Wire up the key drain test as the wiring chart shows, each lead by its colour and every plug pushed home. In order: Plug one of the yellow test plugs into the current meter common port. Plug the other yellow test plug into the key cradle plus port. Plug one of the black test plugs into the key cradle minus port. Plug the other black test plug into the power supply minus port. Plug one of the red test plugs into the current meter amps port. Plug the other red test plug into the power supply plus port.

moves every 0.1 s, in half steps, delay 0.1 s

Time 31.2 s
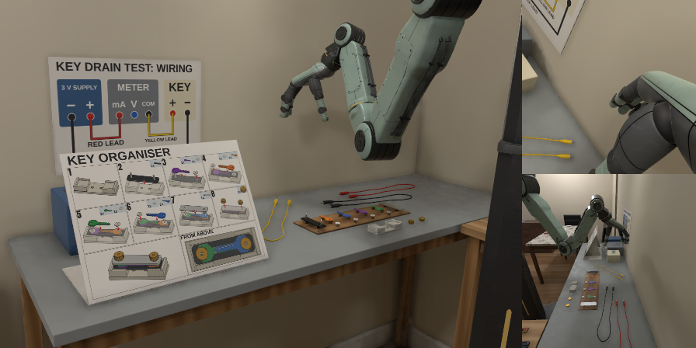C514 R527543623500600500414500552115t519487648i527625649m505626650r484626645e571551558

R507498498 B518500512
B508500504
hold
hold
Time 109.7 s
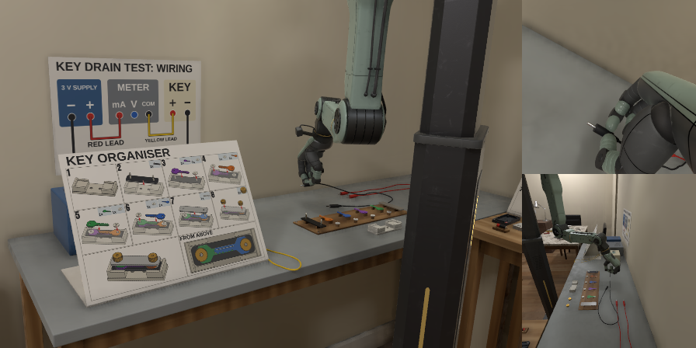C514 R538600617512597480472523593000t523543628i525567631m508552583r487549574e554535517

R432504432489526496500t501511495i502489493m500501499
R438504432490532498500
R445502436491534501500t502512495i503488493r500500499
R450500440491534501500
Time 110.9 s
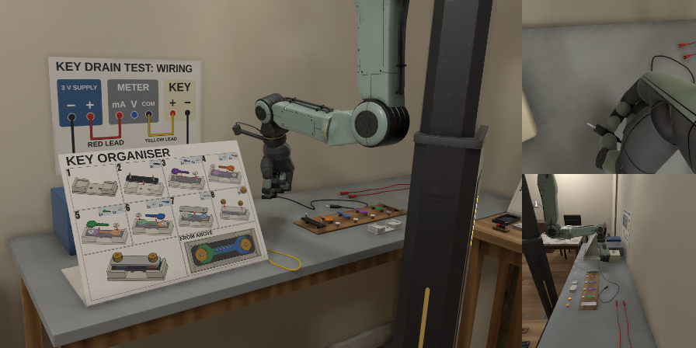C514 R506600578488593464543537582000t522543629i526567632m508553580r487550571e563534510

R465504461496534505500
R466508466497532503500t503517491i502482487m500500498
R466510470497528503500
R467512475499526504500t503518490i504481487r500501499
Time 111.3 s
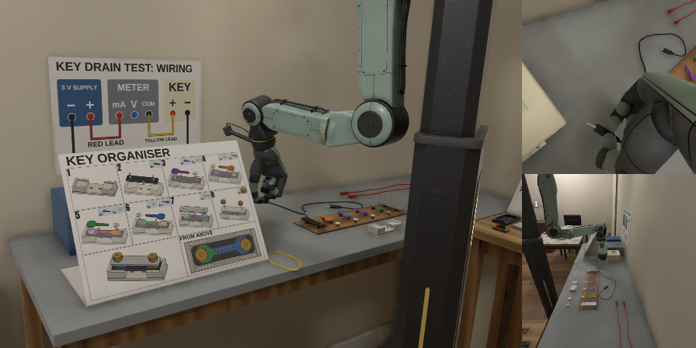C514 R498601570478592467561539569000t523543628i525566631m508553579r487550571e563534512

R470514478499526504500
R471514481499524504500t503519490i504480486
R470514482501524503500
R471514485501522503500t503520489i504479485m500501499r500500499
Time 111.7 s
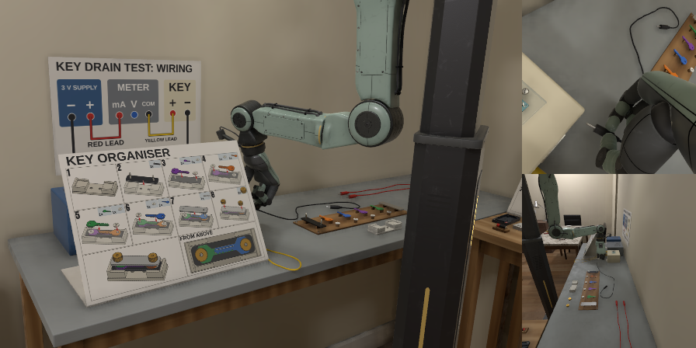C514 R491605566470592473572540556000t522544628i525566631m508553578r487551570e561535515

R475516488501520503500
R476516491501516503500t504521488i505478484m500501498
R479514492499514502500
R485512494499510502500
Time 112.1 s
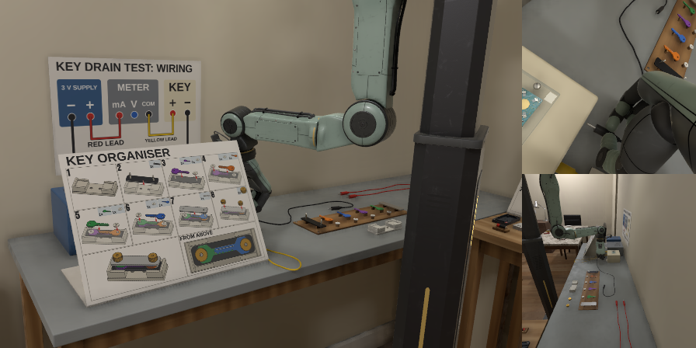C514 R485608564465591479579541546000t522544628i525566631m508554577r487551569e558535517

R490510498500506500500t504522488i506477483r499501499
R496506500500504500500
R497502501
hold
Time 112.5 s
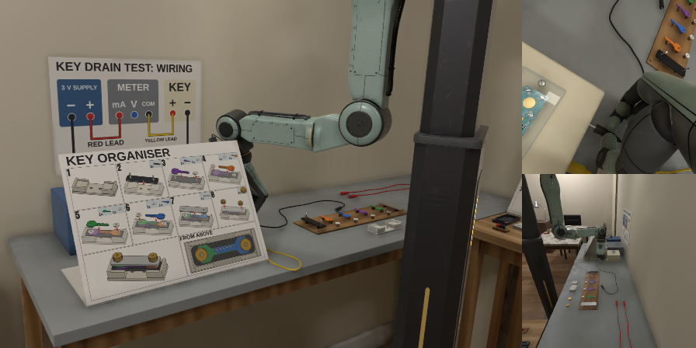C514 R484610564464591480580541543000t522544629i525566631m508554576r486552568e557535518

hold
hold
hold
hold
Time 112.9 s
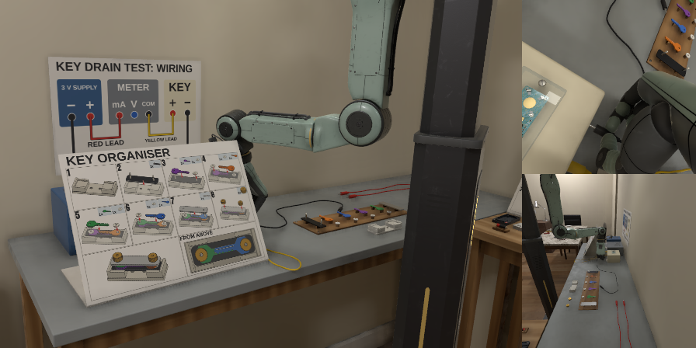C514 R484610564464591480580541543000t522543629i525566631m508554576r486552568e557535518

hold
hold
hold
R499498502
